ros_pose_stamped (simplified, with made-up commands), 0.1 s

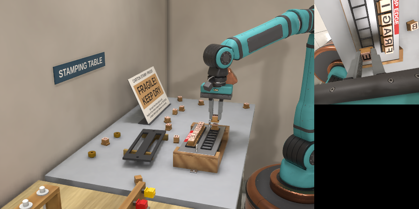R 514 246 119, 0 0 -100, 95 -30 0, 20. Camera 714 1428 527, 1 -96 -29, -100 -1 -1
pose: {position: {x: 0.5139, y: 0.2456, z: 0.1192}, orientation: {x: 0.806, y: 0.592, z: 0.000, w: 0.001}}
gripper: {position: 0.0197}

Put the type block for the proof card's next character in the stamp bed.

pose: {position: {x: 0.5170, y: 0.2518, z: 0.1100}, orientation: {x: 0.808, y: 0.589, z: 0.002, w: -0.001}}
gripper: {position: 0.0137}
